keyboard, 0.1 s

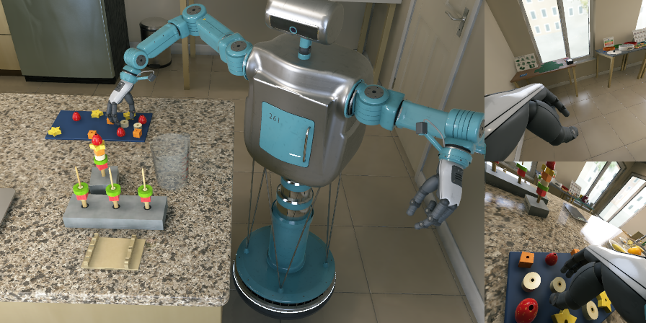R -400 952 1444, 10 99 -9, -71 1 -70, 44, tips 15 18 125, 21 77 126, 4 77 126. L 398 700 712, -49 87 -6, -12 0 99, 14, tips 15 -27 124, 15 -67 125, 7 -44 74. Base. Camera 991, 2 62 79, 100 -4 0

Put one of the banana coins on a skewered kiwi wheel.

R> f3 x10 thumb 0 2 0 index 0 -2 0 middle 0 -1 0
